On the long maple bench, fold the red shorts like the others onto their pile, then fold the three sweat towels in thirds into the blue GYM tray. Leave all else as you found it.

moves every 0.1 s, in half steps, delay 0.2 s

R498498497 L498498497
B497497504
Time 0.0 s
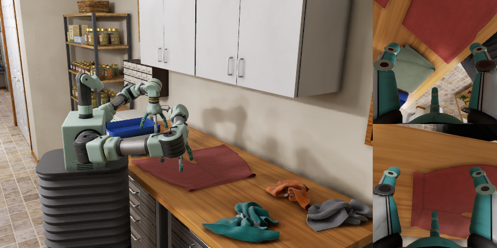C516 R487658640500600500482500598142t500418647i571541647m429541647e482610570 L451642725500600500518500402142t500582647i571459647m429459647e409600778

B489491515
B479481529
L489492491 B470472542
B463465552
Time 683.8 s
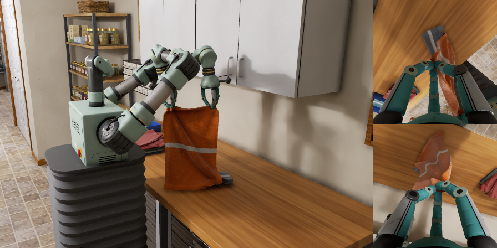C516 R480590651525597505469503595003t500495648i514502648m498509646e493537585 L527593659513599497522494403000t500508647i506494647m495494647e454553680

R511496470 L510498466 B500510506
R509496474499502498500 L509498472500502497500 B500508505
R509498482 L507498478502502499500 B499506504
R507498485500502500500 L506498484 B499505503
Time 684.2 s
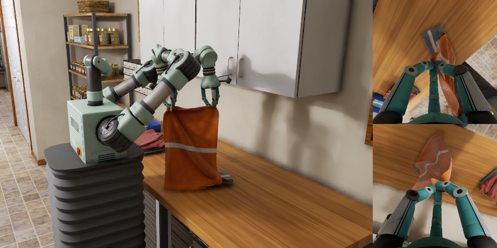C516 R479590651525597505468503595003t500495648i514502648m498509646e494538585 L527593659513599497522494403000t500508647i506494647m495494647e453554677

R504498488 L500498486500502500500 B500504502
L497498492
L496500498
hold
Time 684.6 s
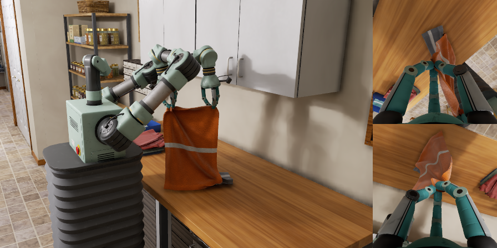C516 R480590651525597505468504595003t500495648i514502648m498509646e494538585 L527593659513599498522495403000t500508647i506494647m495494647e453556674

hold
hold
hold
hold
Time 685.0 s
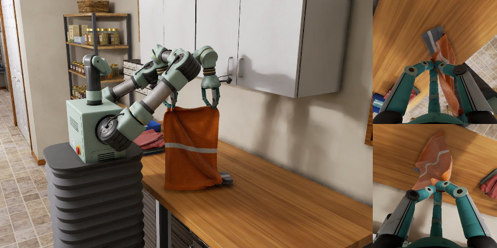C516 R480590651525597505468503595003t500495648i514502648m498509646e494538585 L528594658513599497521494402000t500508647i506494647m495494647e453556674

hold
hold
hold
hold
hold
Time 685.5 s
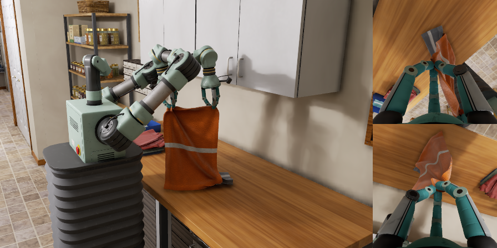C516 R480590651525597505468503595003t500495648i514502648m498509646e494538585 L528593658513599497521494402000t500508647i506494647m495494647e453556674

R495506506 L493502507
R493516515 L490508517
R493528525498502501500 L488516528
R492536535 L487522538497502500500
R490540538497502502500 L488526542
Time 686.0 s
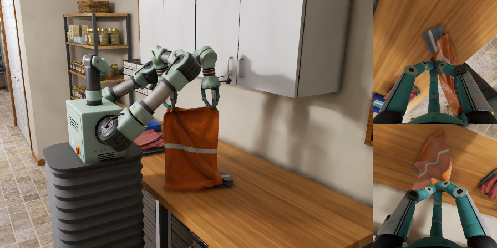C516 R480591652525597505468503595003t500495648i514502648m498509646e494539586 L528594659513599497521495402000t500508647i506494647m495494647e453556676

R490542538497504502500 L488528542
R491542536 L486530539497500500500
R492542535498502501500 L487528538
R491542533498502501500 L489530537
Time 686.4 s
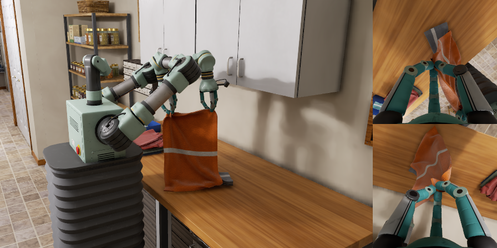C516 R479599658523597502470505595003t500495648i514502648m498509646e495542594 L526599667513599496521493402000t500508647i506494647m495494647e451557686

R491542533 L488532535497502500500
R492542535498502501500 L489534537
R492542535498502501500 L489534537
R491542536498502501500 L491536536
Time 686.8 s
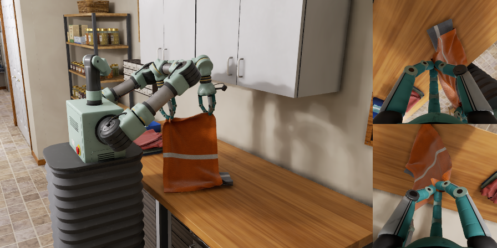C516 R477609666523597501471506596003t500495648i514502648m498509646e495547602 L524606675514599494520491402000t500508647i506494647m495494647e449560695

R492542535 L490536534
R491542533501502502500 L491538533
R492542530501504502500 L491538533500502500500
R493542532 L491540533
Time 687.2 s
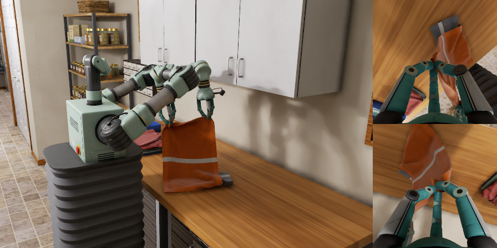C516 R476617673522598499473507596003t500495648i514502648m498509645e495553610 L523613682514599494520491402000t500508647i506494647m495494647e447564703

R493542532500502503500 L491542533
R493542532 L493544532
R493540532500502503500 L492544530502502499500
R494534526 L493536525
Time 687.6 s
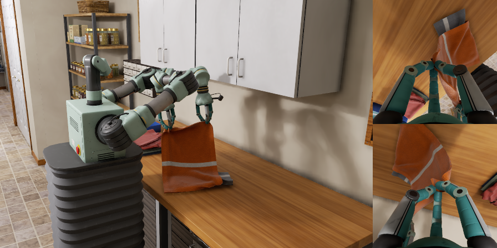C516 R475626679520598498474507596003t500495648i514502648m498509645e494559617 L522621689514599493519491402000t500508647i506494647m495494647e445568709

R495524518 L493526517
R496512508 L496514508
L497504500
R498498497
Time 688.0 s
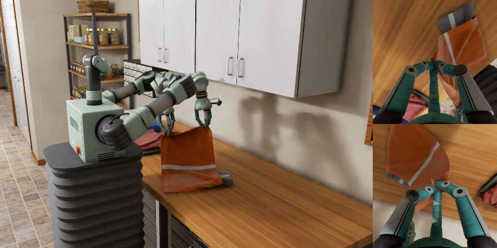C516 R474632685520598498475507597003t500495648i514502648m498509645e493564622 L521629694514599494518491402000t500508647i506494647m495494647e444572714

hold
hold
hold
hold
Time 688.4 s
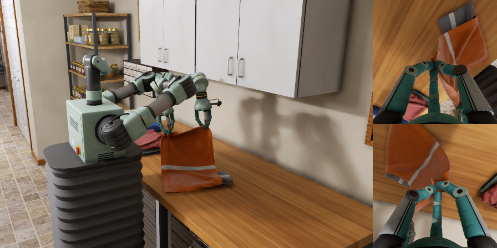C516 R474632685520598498475507597003t500495648i514502648m498509645e492565623 L521629694514599494518491402000t500508647i506494647m495494647e444573714

R499498496
hold
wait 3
R499504506 L498504504498500501500
R500512514504498499500 L499514513498502501500
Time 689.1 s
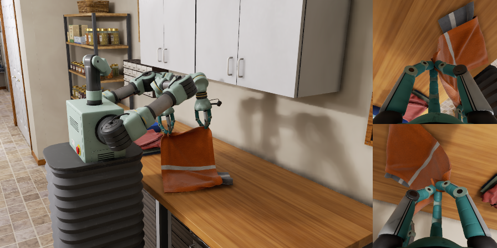C516 R474633685520598498475507597003t500495648i514502648m498509645e493565623 L521629694514599494518491402000t500508647i506494647m495494647e444573714

R501526526507496500500 L501526526497502502500
R502534535510496500500 L501536533498504504500
R501540540510494500500 L502540538498504504500
R500542539512494499500 L502542535498504504500
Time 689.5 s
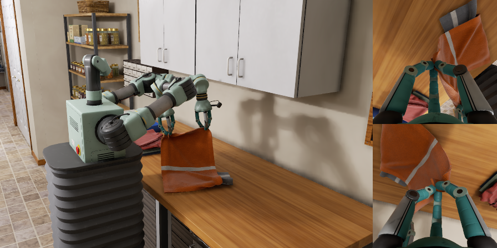C516 R474636688520598501474504596003t500495648i514502648m498509645e492567624 L521632697513599492517490402000t500508647i506494647m495494647e444575715

R499542537512494499500 L501540533498504504500
R501542536513494501500 L500540532498506504500
R501540536513494501500 L499542530
R501542536513494501500 L500542532504504502500
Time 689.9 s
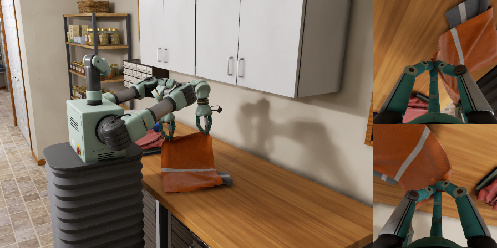C516 R475644697519598508470498595003t500495648i514502648m498509646e492574628 L522641705510599490515489402000t500508647i506494647m495494647e445581716

R500544534513494501500 L502544530507502500500
R501544533513494501500 L501544529510502500500
R501544533514494500500 L499546527510502500500
R501542533513494498500 L500542524
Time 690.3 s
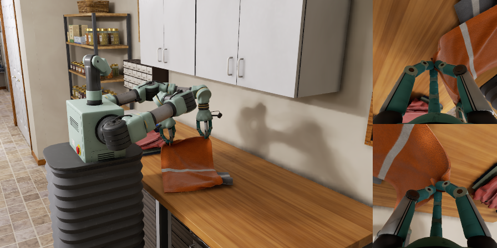C516 R475653704518597517466490594003t500495648i514502648m498509646e493582631 L523649711508599492513491401000t500508647i506494647m495494647e446586716

R501536526512496499500 L499536520507502500500
R501526519507496500500 L498526514
R499514508504498499500 L497514507504502499500
hold
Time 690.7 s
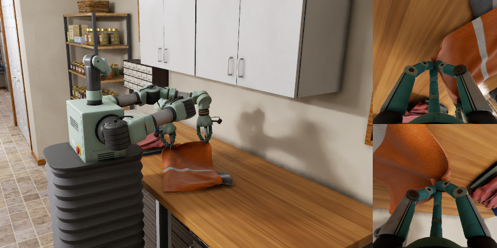C516 R476661711518595524463484592003t500495648i514502648m497509646e492590633 L523658717508600497511496401000t500508647i506494647m495494647e447591716

hold
hold
L497496495
hold
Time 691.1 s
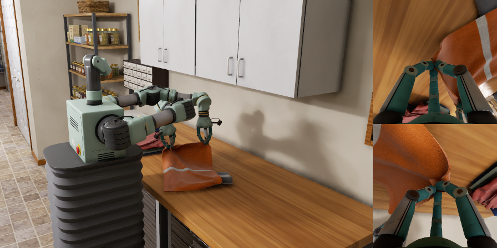C516 R475663712518595525462483591003t500495648i514502648m497509646e492592633 L523659717508600498511497401000t500508647i506494647m495494647e447592716

L497496495
R501498487504500502500 L498496487503500500500
R501498477507498503500e528518473 L497498475507500500500
R502500464512496504500e544534457 L499500460513500501500
R501502456515494504500e551556447 L501500448517498500500
R503504452516496506500 L502502443518498502500
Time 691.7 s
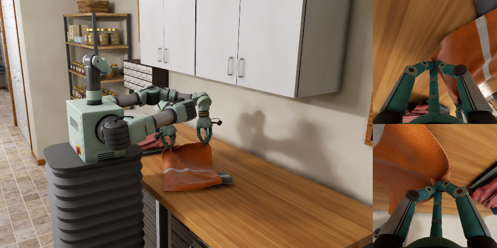C516 R476663710517595527462481591003t500495648i514502648m497509646e494593631 L523659716508600499511499401000t500508647i506494647m495494647e448592715

R503504452516496506500e545572439 L502502443518498502500
R504508453517496503500e538578439 L499508447518500502500
R502510454515494504500e534574437 L498508448518498502500
R502506457512496504500e529554441 L499508450518498502500
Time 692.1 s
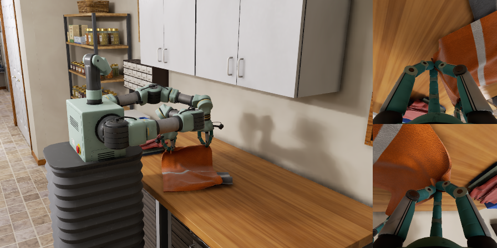C516 R476663703513592537460471587003t500495647i514502648m497509646e504602621 L524660707507599511512510401000t500508647i506494647m495494647e450589711

R502510457509496503500e522544448 L499512450518498502500
R500514458508496501500e519540450 L501516448516500501500
R501514460508496501500e518538449 L502518450516500501500
R500516461508496504500e515540448 L500522451516500501500
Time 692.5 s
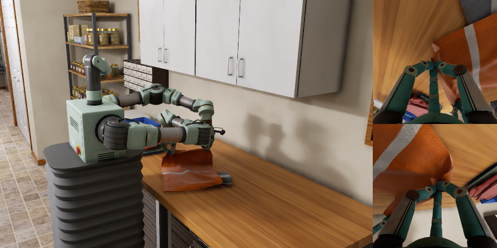C516 R477665696510589544459463583003t500495647i514502648m497509646e510614610 L524662699505598521513520403000t500508647i506494647m495494647e455588704

R500518461508496504500e511546449 L500524454517498500500
R500514468e506540459 L498520462514498500500
R498512477504498502500e504526471 L498514472510500500500
R499504488e503514481 L498506487
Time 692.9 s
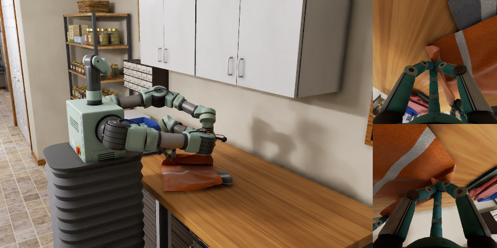C516 R478669689507587549458458580003t500495647i514502648m497509646e513621600 L525666690504595531513531406000t500508647i506494647m495493647e459590695

L497502495502500499500
hold
R496498501
hold
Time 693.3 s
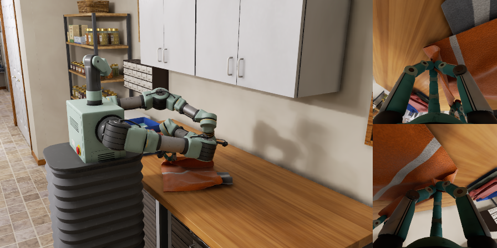C516 R478671684505586552457455578003t500495647i514503648m497509646e513625596 L525669685504593537513536408000t500508647i506494647m495493647e461591691

L497496500
hold
hold
R497498502
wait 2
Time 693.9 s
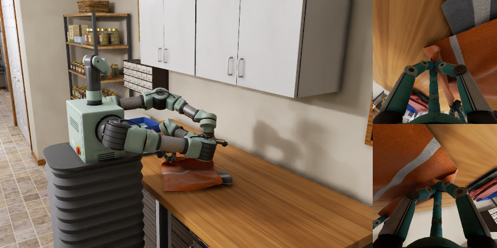C516 R478671685505586551457455579003t500495647i514503648m497509646e513625596 L525669686504593537513536408000t500508647i506494647m495493647e461591691

hold
R497500495502498499500 L497500495
R496504488 L498504487503500500500
R496510481 L500510478506500501500
R497512475503498500500e499530471 L501514473508500501500
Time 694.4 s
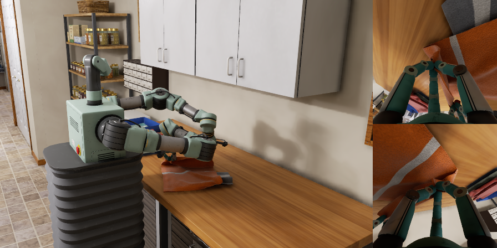C516 R478671685505586552457455578003t500495647i514503648m497509646e513625597 L525669685504593537513536408000t500508647i506494647m495493647e461591691

R496512473503496500500e499536467 L499518471508498501500
R498514472e498536465 L501518470509498499500
R496514473503496500500 L501516470509500499500
R496514473 L501514473507500500500
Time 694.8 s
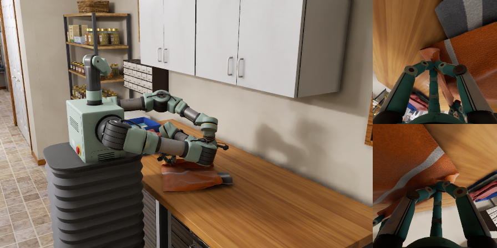C516 R478673681504585553456454577003t500495647i514503648m497509646e513629592 L526672681503591541513540409000t500508647i506494647m495493647e463594685

R495510479 L498514477506500501500
R497508485500498500500 L497510482504500499500
R497504492
L496498498502500499500
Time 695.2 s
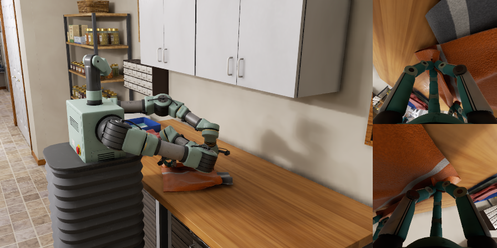C516 R478676676503584554455453576003t500495647i514503648m497509646e513633586 L527675676503589545514544411000t500508647i506494647m495493647e465597678

hold
hold
hold
hold
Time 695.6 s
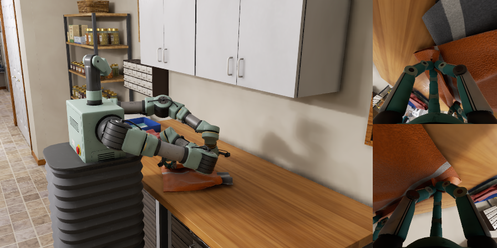C516 R478677675502584554454453575003t500495647i514503648m497509646e513634585 L527676675503588546514546412000t500508647i506494647m495493647e465598676

R496496501 L495496503
hold
hold
R497498502
hold
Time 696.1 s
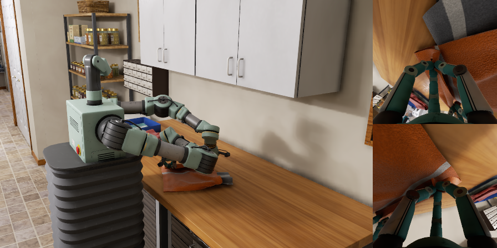C516 R478677675502584554454453575003t500495647i514503648m497509646e514633585 L527676675503588546514546412000t500508647i506494647m495493647e465598677

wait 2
Rt500523485i469488478m519481481 Lt500479487i475517479m524518479
Rt500509492i481494487m508488490 Lt500491493i487510488m512511488
Rt500484499i503507497m486501499 Lt500511498i508498497m491499497
Rt500473500i517515499m472509501 Lt500524500i521490500m477491500
Rt500467500i520518500m469513502 Lt500525501i524488501m474488501
Rt500476500
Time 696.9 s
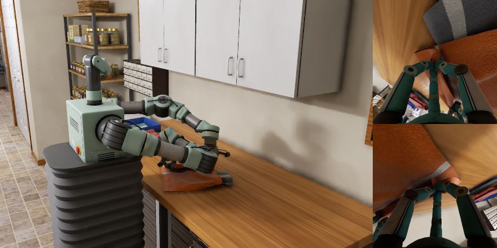C516 R478677675502584554454453575004t500493646i515502646m496507644e513634585 L527676675503588546514546412002t500510646i507494645m495494645e465598677

Rt500490499i509506500m490505500 Lt500506500i509495501m491495501
Rt500498500i502501500m498501500 Li502499500m498499500
hold
hold
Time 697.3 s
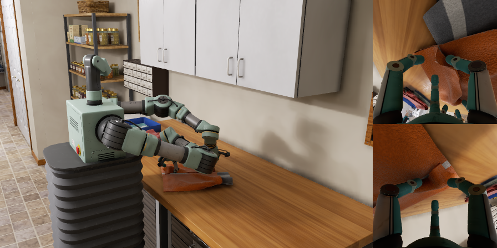C516 R478677675502584554454453575061t500461646i533519646m467519646e513634585 L527676675503588547514546412052t500534647i529483647m471483646e465598676

Lm501500500
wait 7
R494492492497500500500 L495492493498500501500
R492486481496498498500 L497486485496500501500
R491478472491498497500 L497478478493500500500
R488472472488498496500 L498472480490500500500
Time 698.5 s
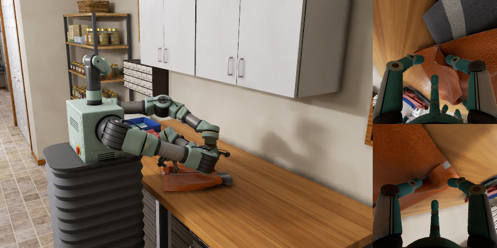C516 R477676674502585553454454576059t500462646i533519646m467519646e514633585 L527675674503589546514545412051t500534646i529483647m471483646e465598676

R489468481483500497500 L496470488487502499500
R490466492482502498500 L496468498483502497500
R491466501477502499500 L493468505482502498500
R492464506477504499500 L494466509480500499500
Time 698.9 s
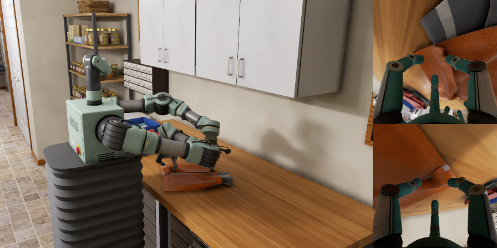C516 R476672669504589546452461579059t500462646i533519646m467519646e515627586 L527671671503592540513539409051t500534646i529483647m471483646e465595677

R493464505477504499500 L492466510480502499500
R494464502480504499500 L494464512482502498500
R494462502480504499500 L493464517482502498500
R492462503480504499500 L492466520482500498500
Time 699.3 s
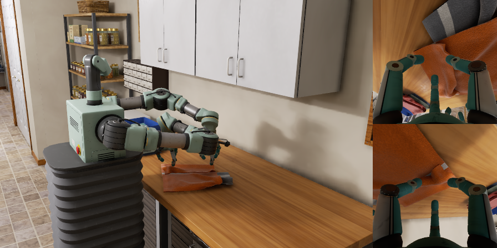C516 R475666670505594535454472584059t500462646i533519646m467519646e515618595 L527666672505595529513529405051t500534646i529483647m471483646e463591685

R495468503483502500500 L493470522484500499500
R496476505486502500500 L494476519487500499500
R497486502 L494486512
hold
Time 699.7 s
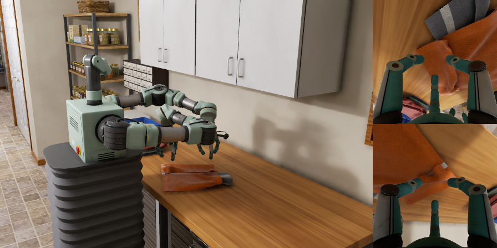C516 R475660670506597522456483588059t500462646i533519646m467519646e514609602 L526660675506598518512517402051t500534646i529483647m471483646e459587693

hold
hold
hold
hold
